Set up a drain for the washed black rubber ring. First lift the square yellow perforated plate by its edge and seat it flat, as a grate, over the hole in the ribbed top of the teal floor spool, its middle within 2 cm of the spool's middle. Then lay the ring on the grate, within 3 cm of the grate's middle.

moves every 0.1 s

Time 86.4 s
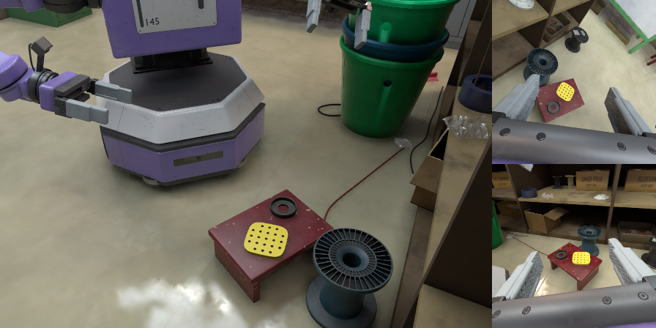C538 R437594412597519482485485402094e321557471 L541568432484556419406467496094e575558554

hold
L498502497
L494505493501501499500
L487513484502502498500
L480522474504504496500
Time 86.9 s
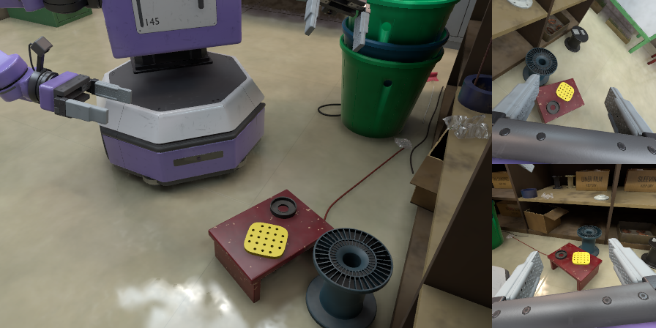C538 R437594412597519482485485402094e321557471 L540569431483557419405468497094e576557552

L474533466505506494500
L470543462506507493500
L470550462506507493500
L470555463507507493500
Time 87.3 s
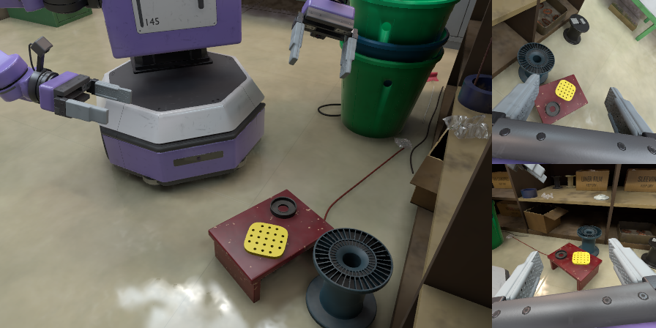C538 R437594412597519482485485402094e321557471 L531581419482563424403474501094e581556534

L471558465507507492500
L472560467507507492500
L474562469506507492500e495515442
L475563470506507493500
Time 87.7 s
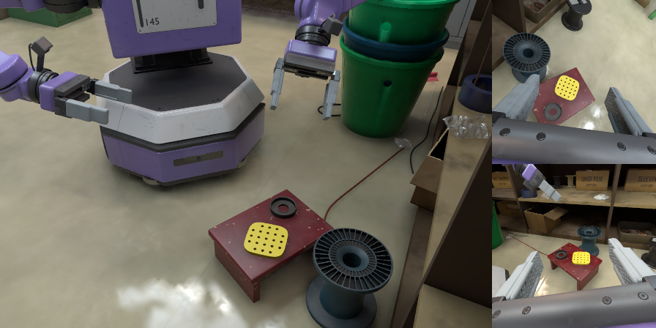C538 R437594412597519482485485402094e321557471 L523599409482570431402482507094e582557514

L477565472507508493500
L478565473507508493500
L479566475507508492500e482521451
L480567476506507492500e480524455
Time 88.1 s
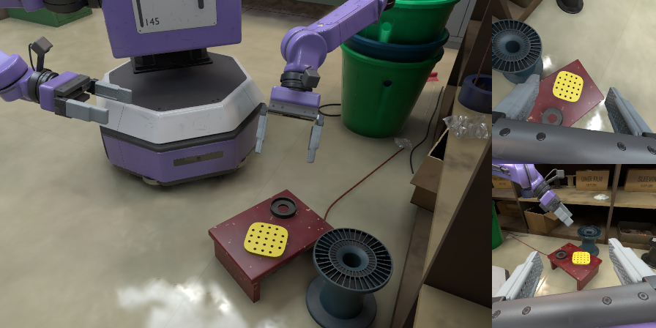C538 R437594412597519482485485402094e321557471 L515619400482576438402488514094e578563498

L482568478506507492500e477527458
L484569479506507492500
L487568482507507493500
L489566484506507493500e473524468
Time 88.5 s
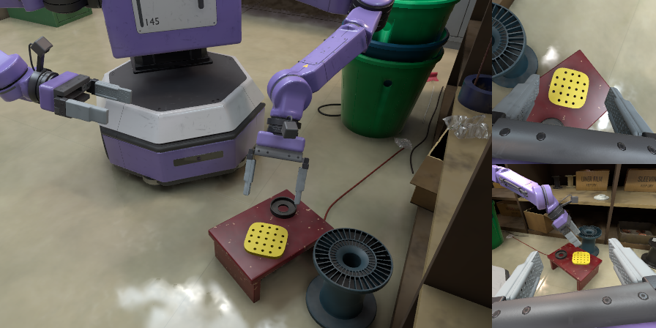C538 R437594412597519482485485402094e321557471 L510640393484582445402495521094e571571485

L493556488505506494500e477522476
L496543492504504495500
L499527496502503497500
L500514498
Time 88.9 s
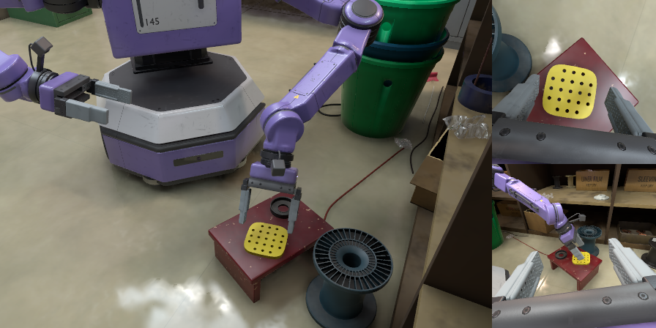C538 R437594412597519482485485402094e321557471 L508656390486585450404500526094e564577478

hold
L500502500
hold
hold
L500504498
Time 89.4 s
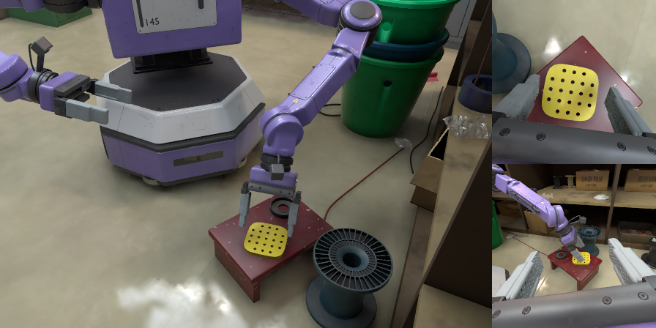C538 R437594412597519482485485402094e321557471 L508657389486585450404500527094e564577478

L500508497
L500514496
L500517496
L499517497
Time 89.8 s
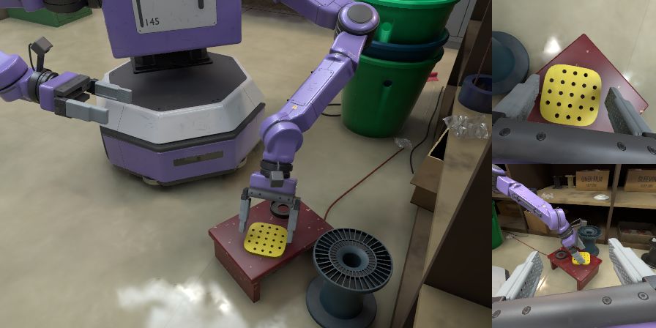C538 R437594412597519482485485402094e321557471 L508661388486586450404500527094e562579477

L500515498
L500510499
L500506500
hold
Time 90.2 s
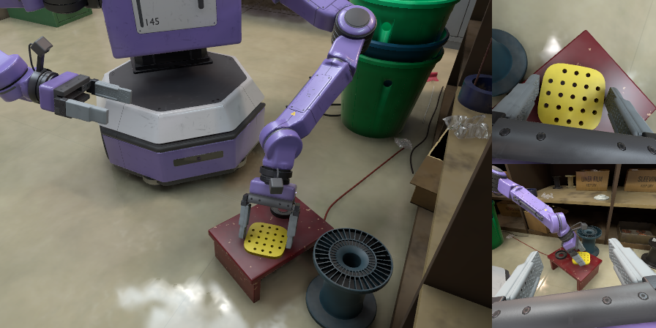C538 R437594412597519482485485402094e321557471 L508664388486585450404500527094e561580476

hold
hold
L500500500501499500489
hold
hold
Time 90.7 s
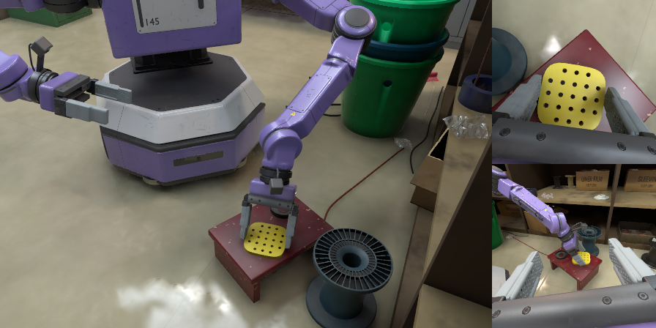C538 R437594412597519482485485402094e321557471 L508665388486586450404500527089e561580476

L500500500500500500500
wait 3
L501493500
L502485499e504496502
L508471495500498500500e508489504
